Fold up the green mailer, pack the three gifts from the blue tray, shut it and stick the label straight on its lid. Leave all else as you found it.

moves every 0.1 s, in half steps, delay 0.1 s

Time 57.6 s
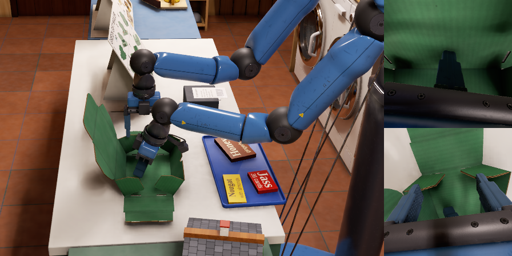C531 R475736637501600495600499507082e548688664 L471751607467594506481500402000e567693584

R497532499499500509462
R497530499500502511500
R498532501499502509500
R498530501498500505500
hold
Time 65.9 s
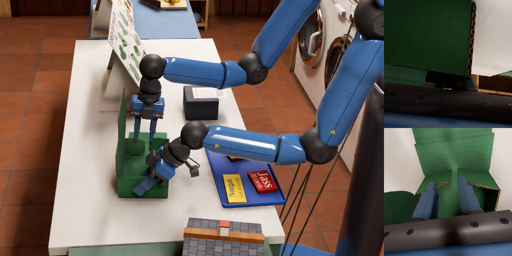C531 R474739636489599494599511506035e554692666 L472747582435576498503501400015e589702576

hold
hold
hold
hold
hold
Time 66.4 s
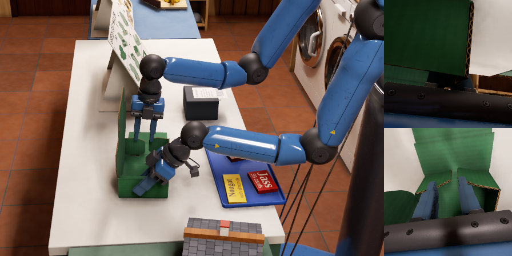C531 R474739636489599494599511506035e555692666 L472747582435576498503500400014e589702576

L495504509498498501490
hold
hold
hold
L496504510500498500500
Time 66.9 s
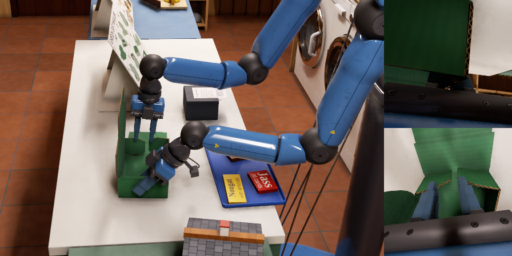C531 R474739637489599494599511506035e555692666 L472747582435576497504500400013e589702576

hold
hold
hold
hold
hold
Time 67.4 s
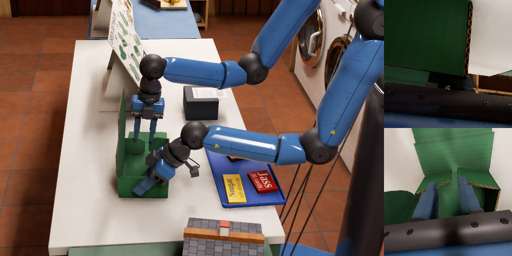C531 R474739637489599494599511506035e554692666 L472747582435576498503500400013e589702576

hold
hold
hold
hold
L494512502498498501504
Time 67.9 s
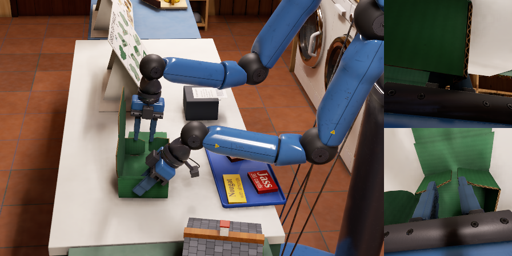C531 R474739637489599494599511506035e554692666 L472747582435576498503500400013e589702576

L494522496495498504500
L494528496493498505500
L492534497491498506500
L494540496489496504500
L494544496491496504500
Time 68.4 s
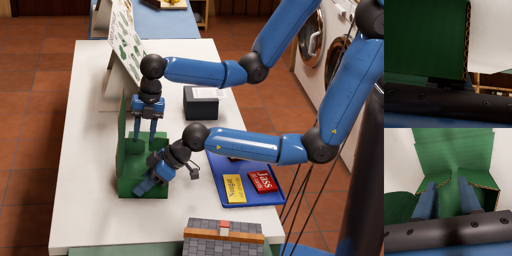C531 R474739637488599494599512506036e554692666 L472747582432573496502497400013e590702576

L494548496492496501500
L494550496494496500492
hold
L496550495
hold
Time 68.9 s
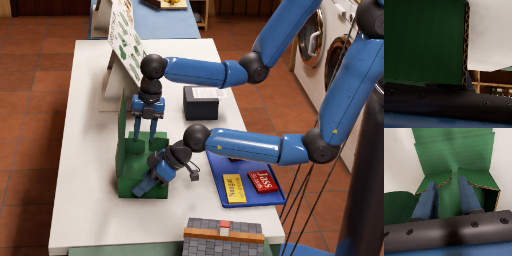C531 R474739637488599494599512506036e554692666 L471747582431572495502495400014e590703576

hold
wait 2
L496548495491496499517
L496546495489496500500
L496544495489496500500
L496542495488496498500
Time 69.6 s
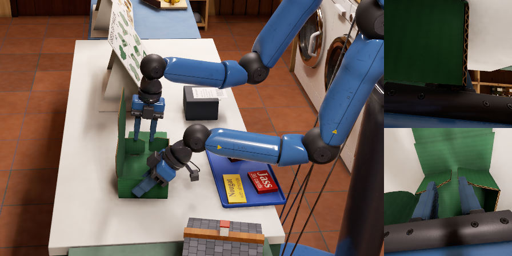C531 R474739637488599494599512506035e554692666 L471747582431572494502494400014e590703576

hold
L496540495
L496536495491494499500
L496530495
L495524498
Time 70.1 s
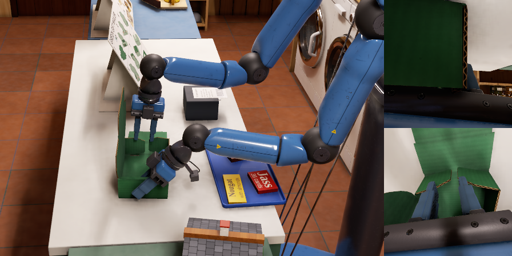C531 R474739637489599494599512506036e554692666 L472748582432573492502492400030e590703576

R502522499500500496500
hold
hold
hold
hold
L494512502501498504479
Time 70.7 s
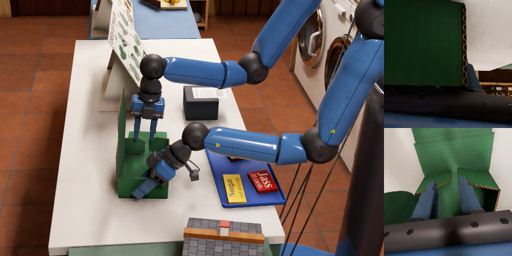C531 R474739637489599494599512506036e554692666 L472748581432573491503490401030e590703576

L493502505504498505500
L493500503
L494500500501498504500
hold
hold
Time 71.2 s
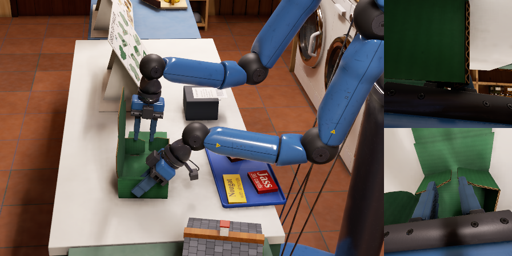C531 R474739637489599494599511506035e554692666 L471747582431572493503493400015e590703576

L496506501498498501500
hold
hold
L498504501496498501490
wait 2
L496518501
L496530501
